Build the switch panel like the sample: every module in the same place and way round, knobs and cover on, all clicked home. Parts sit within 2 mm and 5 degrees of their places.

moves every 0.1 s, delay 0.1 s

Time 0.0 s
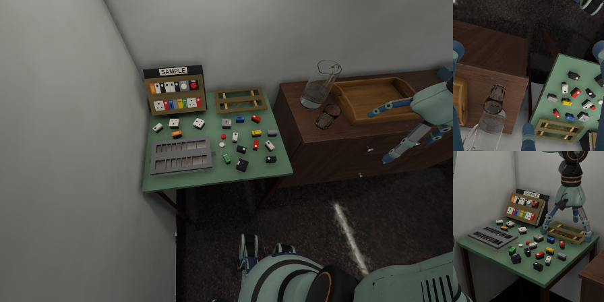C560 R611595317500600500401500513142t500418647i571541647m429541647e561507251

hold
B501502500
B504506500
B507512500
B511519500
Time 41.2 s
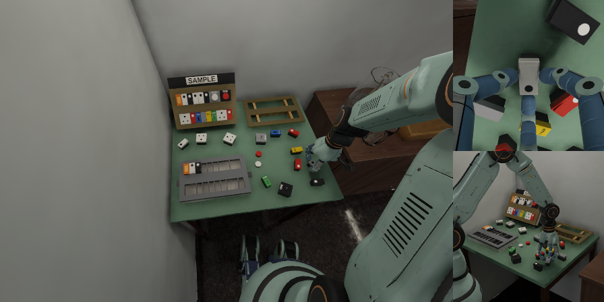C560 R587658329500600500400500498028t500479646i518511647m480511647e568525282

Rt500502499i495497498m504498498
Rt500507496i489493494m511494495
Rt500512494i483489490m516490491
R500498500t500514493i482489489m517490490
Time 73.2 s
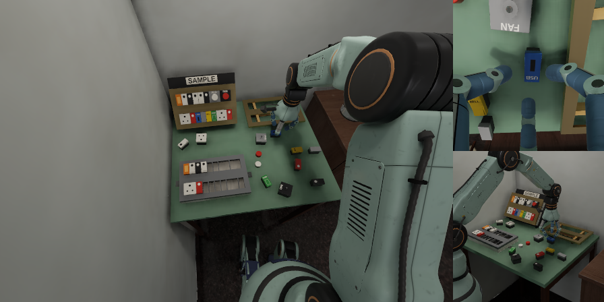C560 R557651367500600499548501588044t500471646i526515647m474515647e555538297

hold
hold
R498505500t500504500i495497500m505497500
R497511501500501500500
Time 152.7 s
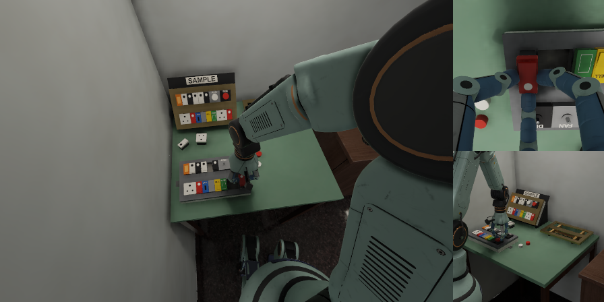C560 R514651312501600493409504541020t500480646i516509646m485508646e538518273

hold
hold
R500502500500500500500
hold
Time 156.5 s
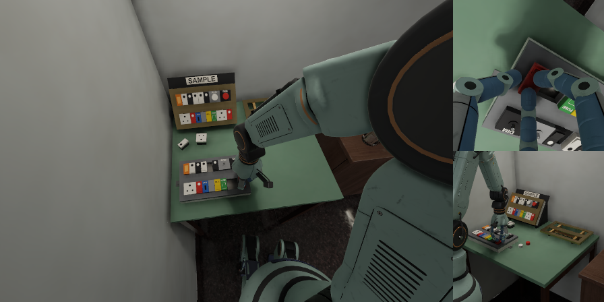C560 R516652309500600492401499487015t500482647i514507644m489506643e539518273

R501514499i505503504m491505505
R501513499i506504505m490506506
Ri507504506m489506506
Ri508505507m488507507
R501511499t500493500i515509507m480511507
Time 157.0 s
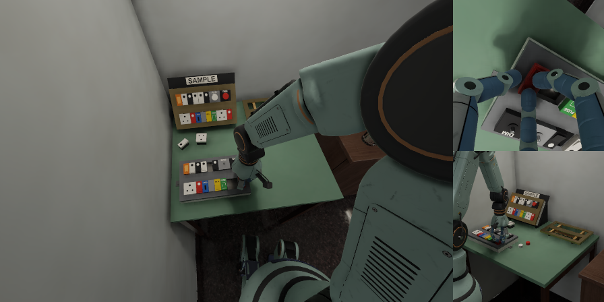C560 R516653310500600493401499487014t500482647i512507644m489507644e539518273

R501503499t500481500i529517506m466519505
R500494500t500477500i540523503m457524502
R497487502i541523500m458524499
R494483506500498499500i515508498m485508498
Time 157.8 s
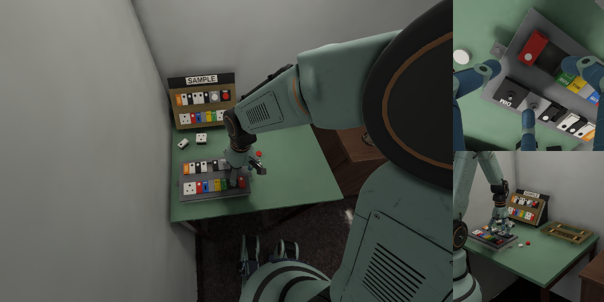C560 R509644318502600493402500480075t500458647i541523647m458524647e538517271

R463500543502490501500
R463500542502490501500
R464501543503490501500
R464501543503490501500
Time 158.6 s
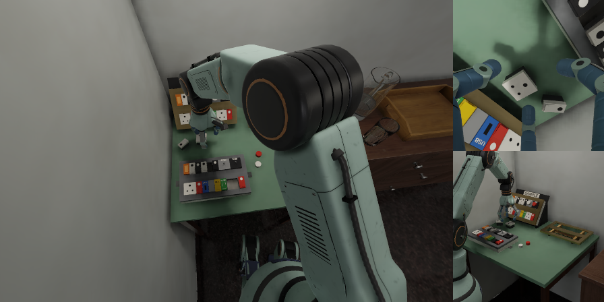C560 R478645354501600498412500452069t500458647i537521647m463522646e520539291

R487520515502496501500
R495517506
R499510502
hold
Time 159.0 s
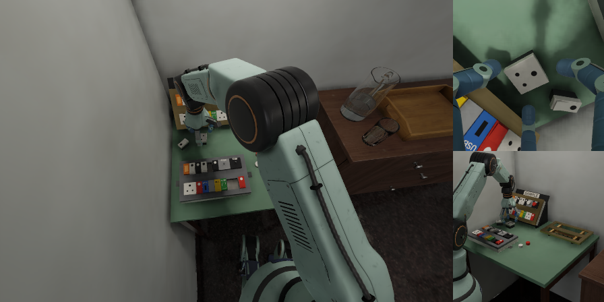C560 R473653360500600499415500448069t500458647i537521647m463522646e515549297

hold
hold
R500505500t500505500i495498500m504498500
R500510500
R501513500t500505500i495497500m504497500
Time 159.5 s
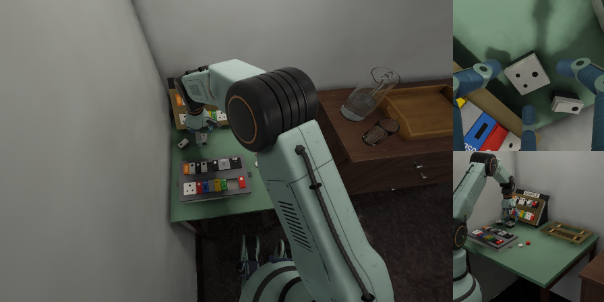C560 R473655360500600500415500448065t500460647i535520647m465521646e515550297

R501512500t500505500i495497500m504497500
R500507500t500505500i495497500m504497500
Rt500505500i495497500m504498500
Rt500505500i495497500m504498500
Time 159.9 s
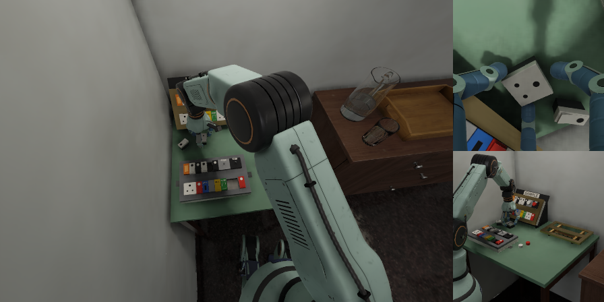C560 R473658360500600500415500448053t500466647i529517647m469518647e514552298

Rt500501500i495497500m501500500
Rt500499500i495497500
Ri495497500m499500500
Rt500502499i499499499m501499499
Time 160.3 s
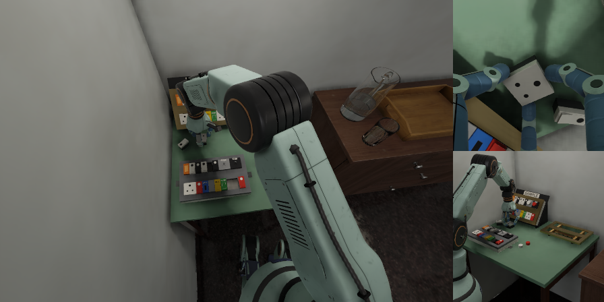C560 R473658360500600500415500448048t500467647i524514647m470518647e514552298

Rt500508498i492496497m509495498
Rt500514496i486492493m516490494
Rt500516494i481489490m520488492
R500499500i483490491m519488492
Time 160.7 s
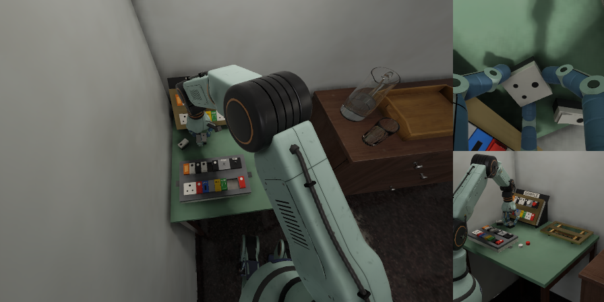C560 R473658360500600500415500448043t500469646i521513646m472517646e514552298

R500491500
R500481500500501500500i484491492
R502470497500505500500
R505465493500512500500
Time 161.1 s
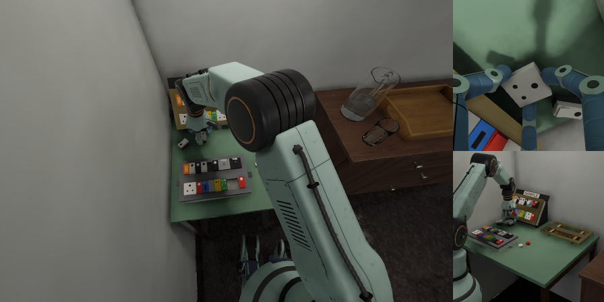C560 R473654360500600500414500449042t500470646i520512645m472517646e515550297

R509470485500524500500
R513480478500536500500
R517490473500545500500
R519496470500550499500
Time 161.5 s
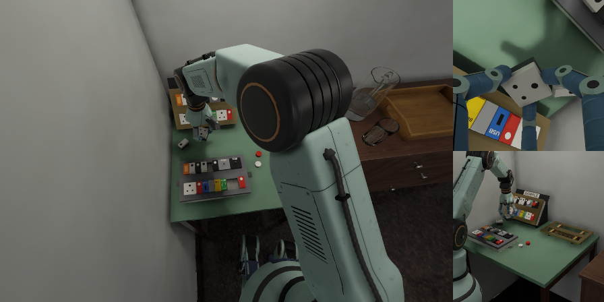C560 R476642354500600501402500481042t500470646i520512645m472517646e519539291

R520499469500553499500
R520500469500553499500
R520500469499553499500
R520500469499553499500
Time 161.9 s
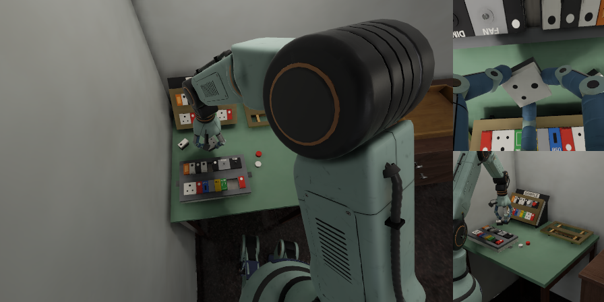C560 R485641341501600501416500554042t500470646i520512645m472517646e525528283

R520499469499553499500
R519499470500553499500
R520500469499553499500i485491493m518487492
R520500469499553499500
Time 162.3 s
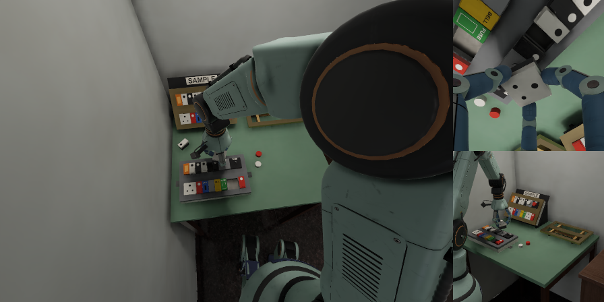C560 R494641328501600500480500598042t500470646i520512645m472517646e531521275

R520500470499553499500
R519501471499551499500
R516505475499542499500
R512510481499533500500
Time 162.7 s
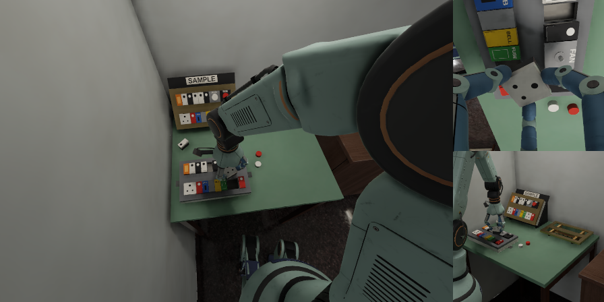C560 R503642313501600497561502579042t500470646i520512645m472517646e537515267

R507511489499520500500
R503510495499509499500
R501506498
R500502499500500500500
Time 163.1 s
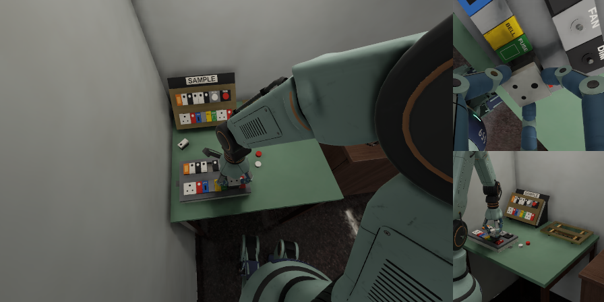C560 R506646309500600496579502561042t500470646i520512645m472517646e537515268

hold
hold
hold
R499501501501501501500
R498503500
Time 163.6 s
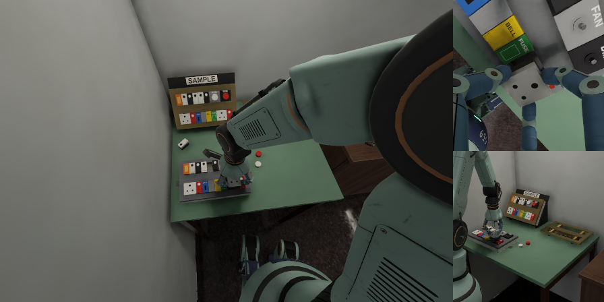C560 R506647308500600496579502561042t500470646i520512645m472517646e537515268

R498505500
R499506500
R500506500
R500506500
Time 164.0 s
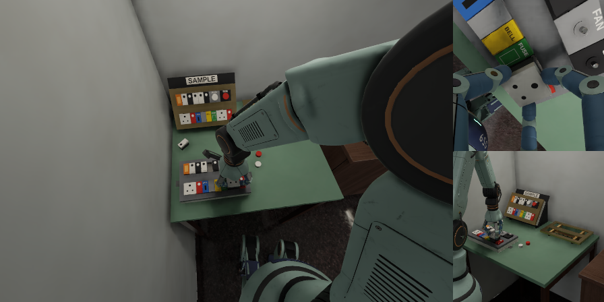C560 R505649308499600497580502560042t500470646i520512645m472517646e536516270

R500505501
R500505501
R500505500
R500505499t500515495i485492494m519486492
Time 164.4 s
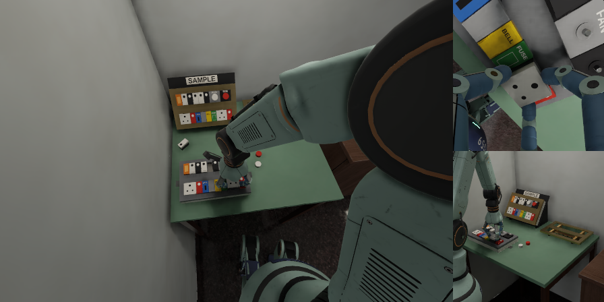C560 R505651309499600497580502560042t500470646i520512645m472517646e535517271

hold
hold
R500500500
hold
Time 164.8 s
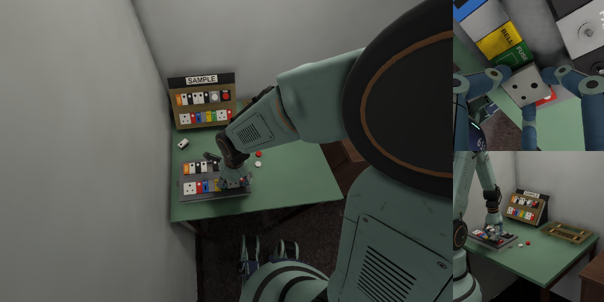C560 R505652309500600497580502560041t500470646i520512646m472517646e535518271

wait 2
Rt500512496i488494495m515489494
Rt500505498i495498498m506496498
Rt500499500i501500500m499500500
Rt500497500i502501500m497501500
Rt500496500i504502500m496502500
Rt500490500i514508500m491505500
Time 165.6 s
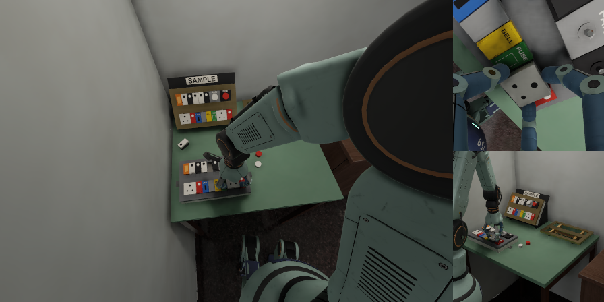C560 R505652309500600497580502560046t500467646i522513646m470518646e535518271

Rm490505501
Rt500495500i509505500m489505501
Rm491504501
Rt500501500
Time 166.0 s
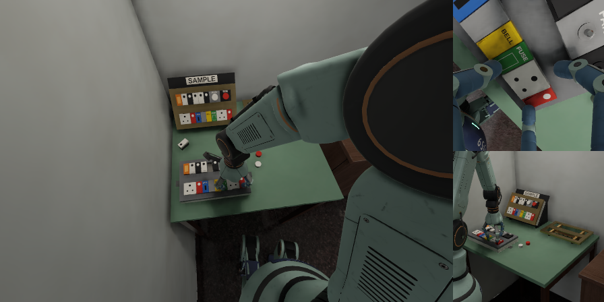C560 R505651309500600497580502560068t500459646i535520646m462522646e535518271

hold
hold
R500492500t500510500i491495500m508495501
R499485500t500511500i490494500m510494500
R499486499501500500500t500511500i490495500m510494500
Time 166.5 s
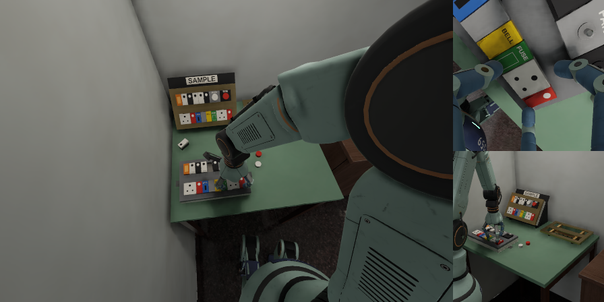C560 R505649308500600497580502560060t500465646i531518646m462521647e536516269

R500493499502500500500t500511500i490494500m511494499
R501498498t500510500i491495500m510494500
R501500498501500500500t500504500i496498500m510494500
R501501499t500501500i499499500
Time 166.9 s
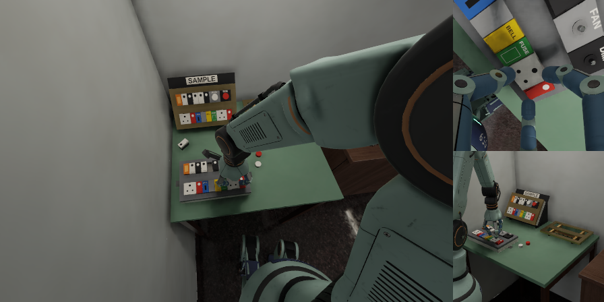C560 R505647308500600499580501560033t500478646i520511646m475514646e537515267

R500502500t500504499i495497498m504498498
R500502500t500502500i498499500m504498500
R500502500t500504499i494497498m506497498
R500505500t500500501i500500501m502499501
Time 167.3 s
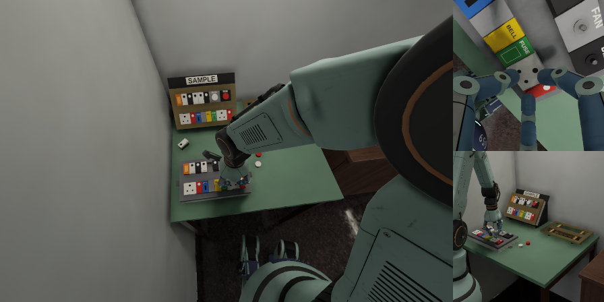C560 R505647308500600500580501560025t500480646i517510646m481511646e537515267

R500508500t500504499i495497498m504498498
R500509500t500499501i502501501m498501501
R500510500i502501501m499501501
R500510500
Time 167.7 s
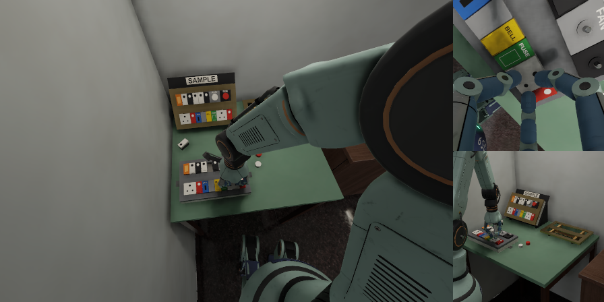C560 R505650308500600499580501561019t500482646i514508645m484509645e536516269

R500509500
R500510500501500500500t500499500
R500514500
R500514500i502501501m500500501
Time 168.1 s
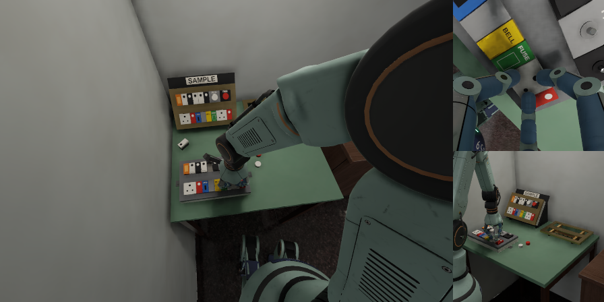C560 R505652308499600500580500560023t500481646i516509646m483510646e535517271

R500513500i500500501m500500501
Rt500505498i493496497m507495497
Rt500511496i486492493m514492493
R500511500t500513494i483490491m517490491
R502500501t500506498i494496496m507496496
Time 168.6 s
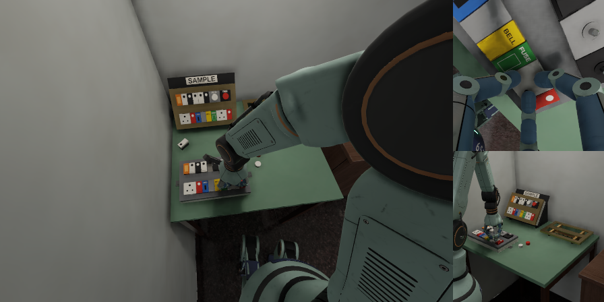C560 R504653308499600500580501561007t500485643i508505641m491505641e535518272

R503488503t500493503i509505504m492505504
R499480503500497499500t500485505i516510506m485510506
R493479505500492500500t500486505i515510506m485509506
R484484512500481500500
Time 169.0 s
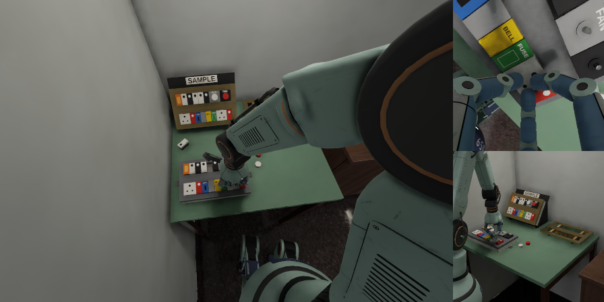C560 R504648309500600500577500563022t500479645i516509644m484509644e537515268

R476489520501471500500t500497501
R469495526501462500500
R465498530501456500500i501500500
R462500532501453500500
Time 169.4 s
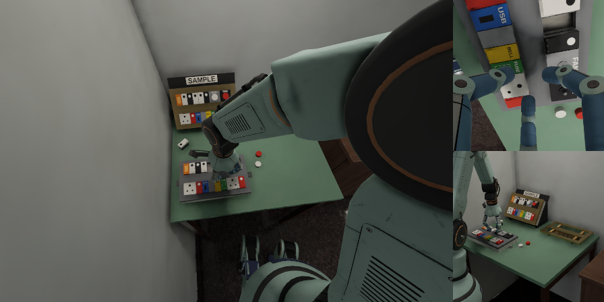C560 R495644316500600501548500588036t500474647i522513647m478513647e533517270

R462501531501452500500
R462501531501452501500
R462500531501453501500
R463500532501453501500
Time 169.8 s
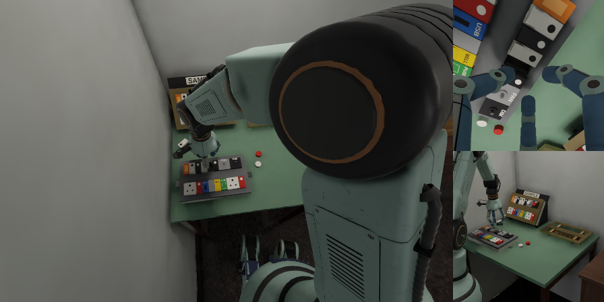C560 R479644330499600501479499598036t500474647i523513647m477513647e523526279

R463500532500452501500
R463501531500452502500
R464503530501454502500
R469510525501462502500
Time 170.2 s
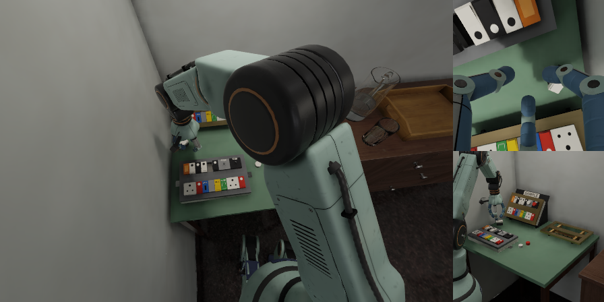C560 R461644345497600500416498554036t500474647i523513647m477513647e511541289

R476517519501471501500
R486519512501482501500
R494516506501492501500
R499509502
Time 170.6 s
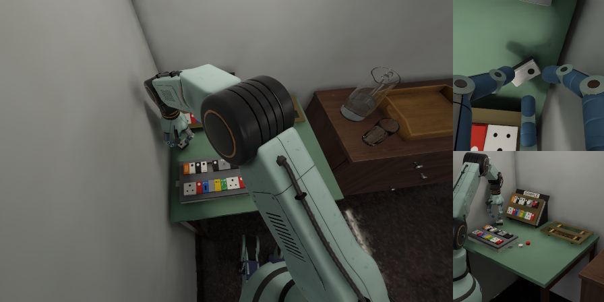C560 R452650352496600499402497519036t500474647i523513647m477513647e506552293

R500503500500499500500
hold
hold
R501506499
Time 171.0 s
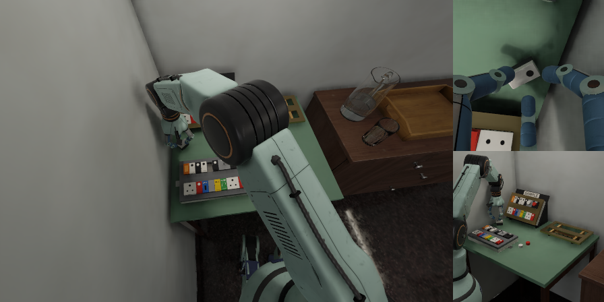C560 R452652352496600499402496518036t500474647i523513647m477513647e506552293

R502512499
R501514500
R500511501
R500506500
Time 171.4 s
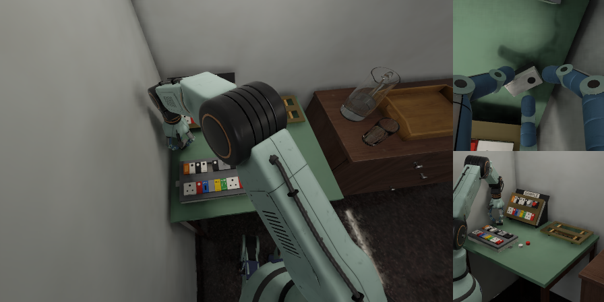C560 R452656352496600499402496518036t500474647i523513647m477513647e505554294

hold
R500500500
hold
Rt500506500i496498500m504498500
R500501500
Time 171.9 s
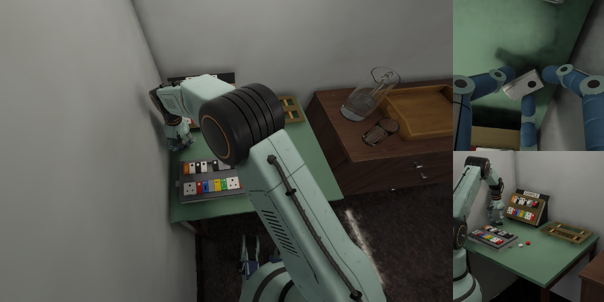C560 R452657352496600499402496518036t500474647i523513647m478513647e505555294

R500502500t500506500i496498500m504498500
Rt500506500i496497500m504498500
Rt500506500i496497500m504497500
Rt500502499i498499499m502499499
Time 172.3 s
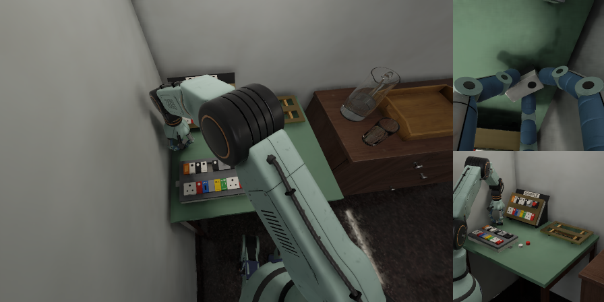C560 R452658352496600499402496518025t500482648i518511647m482511647e505555295

Rt500506497i492495496m508495496
Rt500511494i486492492m515491492
Rt500515493i482490490m518489490
R500499500t500514493i483491491
R500491500i484491491
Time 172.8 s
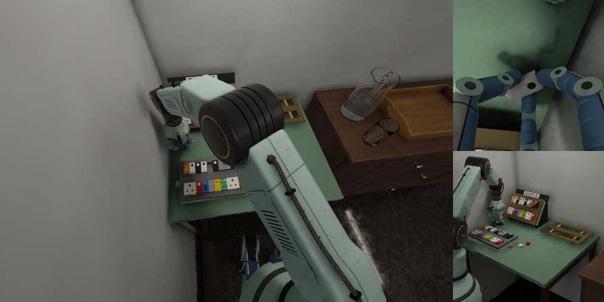C560 R452658352496600499402496518022t500483646i516510646m483510646e505555295

R500481500500501500500
R502471498500505500500
R505466496500510500500
R510471492500521499500
